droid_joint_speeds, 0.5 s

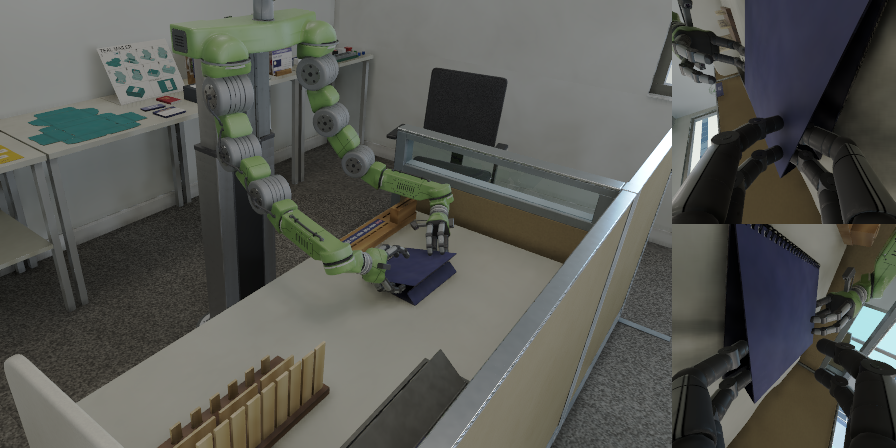R joints 12 16 36 34 95 -103 -83, 629 -83 80, 22 86 -47, -27 51 82, 70, tips 18 -44 147, 18 43 147, -18 43 147, -18 -45 146. L joints 15 19 8 58 97 -89 -82, 647 112 52, 46 -82 -34, 11 43 -89, 0, tips 18 6 145, 18 -8 146, -18 -7 145, -18 6 146. Torso joints 658. Base. Camera 1270 -1231 939, -53 70 -48, 78 62 4

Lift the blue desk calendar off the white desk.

[0.22, -0.48, 0.30, 0.36, -0.09, 0.15, 0.20, 0.14, 0.000, -0.045, -0.001, 0.000, 0.041, 0.000, 0.000, 0.041, 0.000, 0.000, -0.046, 0.001, 0.00, -0.01, 0.00, 0.01, 0.00, 0.01, 0.00, 1.00, 0.000, 0.002, 0.001, 0.000, 0.000, 0.000, 0.000, 0.000, 0.000, 0.000, 0.000, 0.000, 0.000, 0.000, 0.000, 0.000]
